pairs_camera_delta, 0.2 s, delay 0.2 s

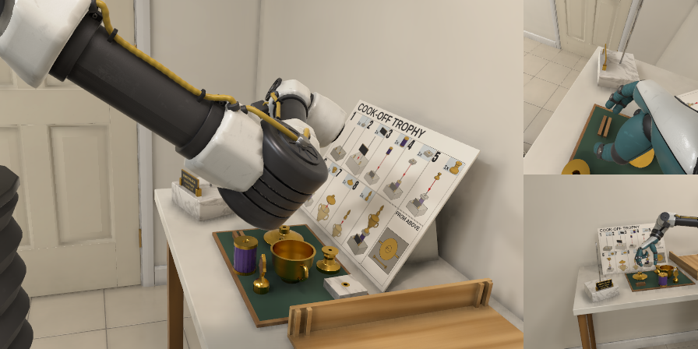R -26 42 978, -42 88 20, -27 -34 90, 54, tips 15 12 124, 24 82 125, 6 81 126, -10 40 66, -21 39 60. Base. Camera 498, 6 -94 -34

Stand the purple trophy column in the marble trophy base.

position x=+32 y=+15 z=-43 rotation rx=+0.9 ry=-16.7 rz=-4.6 grip=+1 thumb thumb_x=+0 thumb_y=+0 thumb_z=+0 ring ring_x=+0 ring_y=+0 ring_z=+0 little little_x=+0 little_y=+0 little_z=+0 | base forward=+0 left=+0 turn_left=+0.0
